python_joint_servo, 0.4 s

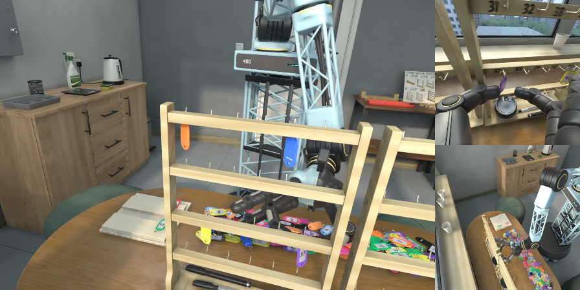R joints -24 69 15 100 31 -66 71, 816 386 899, 93 8 -35, 8 -100 0, 25, tips 0 -26 158, 30 121 160, 0 23 160, -30 120 161. Torso joints 647. Camera 1211 454 1227, -79 -49 -37, -54 84 4
arm.servo_j([-0.424, 1.206, 0.258, 1.750, 0.538, -1.155, 1.239])
arm.gripper.move(0.025)
arm.move_thumb(0.000, -0.026, 0.158)
arm.move_index(0.030, 0.121, 0.160)
arm.move_middle(0.000, 0.023, 0.160)
arm.move_ring(-0.030, 0.120, 0.161)
torso.move(0.647)

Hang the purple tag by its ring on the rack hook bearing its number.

arm.servo_j([-0.428, 1.206, 0.260, 1.752, 0.543, -1.159, 1.237])
arm.gripper.move(0.026)
arm.move_index(0.030, 0.124, 0.157)
arm.move_ring(-0.030, 0.124, 0.157)
